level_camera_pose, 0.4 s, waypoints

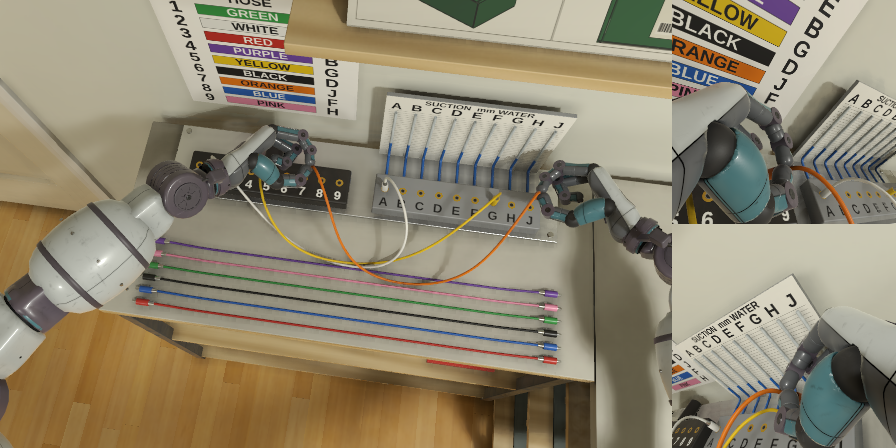R 357 956 410, -91 39 14, 15 0 99, 0, tips 22 49 134, 27 66 136, 9 56 78. L -54 970 471, 87 48 -14, -15 -2 -99, 0, tips 26 -48 134, 33 -64 136, 9 -56 78. Base. Camera 1094, -1 94 35, 100 1 0
R589739353409539514515500599000t500500500i500500500m500500500 L487743368587548486485498401000t500500500i500500500m500500500 B500500500

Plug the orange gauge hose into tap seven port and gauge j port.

R589739352409539514515500599000t503512493i502490494 L487750367577562485485495401001t501482489i499516489
